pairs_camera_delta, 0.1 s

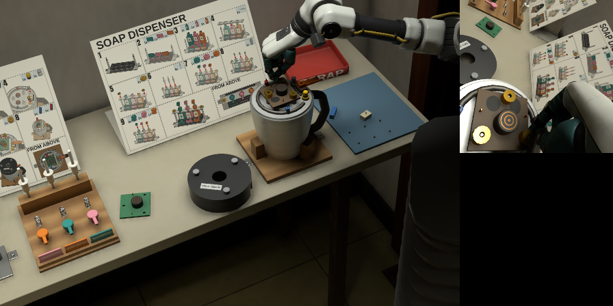R 118 -179 1816, 8 70 70, -100 4 8, 0, tips 8 55 116, 16 54 124, 7 46 63, -10 43 56, -22 41 51. Base. Camera 2150, -7 -71 -70

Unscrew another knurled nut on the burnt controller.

position x=+3 y=+2 z=-6 rotation rx=-0.7 ry=+0.0 rz=-0.5 thumb thumb_x=+8 thumb_y=-9 thumb_z=+3 index index_x=+2 index_y=-7 index_z=-4 middle middle_x=+0 middle_y=-1 middle_z=+4 ring ring_x=+0 ring_y=-1 ring_z=+3 little little_x=+1 little_y=-2 little_z=+3 | base forward=+0 left=+0 turn_left=+0.0
